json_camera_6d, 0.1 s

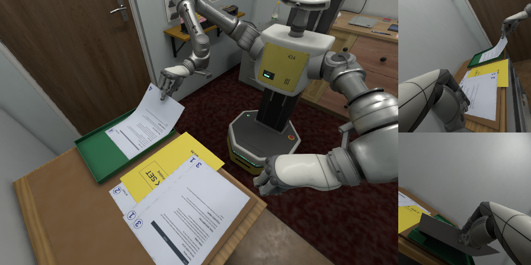R -143 -144 722, -48 83 27, -57 -6 -82, 0, tips 17 42 135, 19 57 136, 7 48 68, -11 47 60. L 157 125 420, -20 62 76, 98 20 10, 0, tips 23 -48 87, 19 -52 134, 6 -47 80, -11 -43 72. Base. Camera 556, -4 -65 -76
{"right": {"position": [-0.143, -0.144, 0.722], "rotation": [0.670, 0.547, -0.502, -0.566, -0.060, -0.822], "gripper": 0.000, "thumb": [0.017, 0.042, 0.135], "index": [0.019, 0.057, 0.136], "middle": [0.007, 0.048, 0.068], "ring": [-0.011, 0.047, 0.060]}, "left": {"position": [0.157, 0.125, 0.420], "rotation": [0.085, -0.758, 0.646, 0.976, 0.195, 0.101], "gripper": 0.000, "thumb": [0.023, -0.048, 0.087], "index": [0.019, -0.052, 0.134], "middle": [0.006, -0.047, 0.080], "ring": [-0.011, -0.043, 0.072]}, "base": [0.000, 0.000, 0.000]}

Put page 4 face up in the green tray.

{"right": {"position": [-0.167, -0.112, 0.724], "rotation": [0.670, 0.545, -0.504, -0.600, -0.002, -0.800], "gripper": 0.000, "thumb": [0.019, 0.057, 0.130], "index": [0.021, 0.043, 0.131], "middle": [0.007, 0.048, 0.068], "ring": [-0.011, 0.046, 0.060]}, "left": {"position": [0.156, 0.124, 0.420], "rotation": [0.085, -0.759, 0.646, 0.976, 0.196, 0.101], "gripper": 0.000, "thumb": [0.023, -0.048, 0.087], "index": [0.019, -0.052, 0.135], "middle": [0.006, -0.047, 0.081], "ring": [-0.011, -0.043, 0.072]}, "base": [0.000, 0.000, 0.000]}
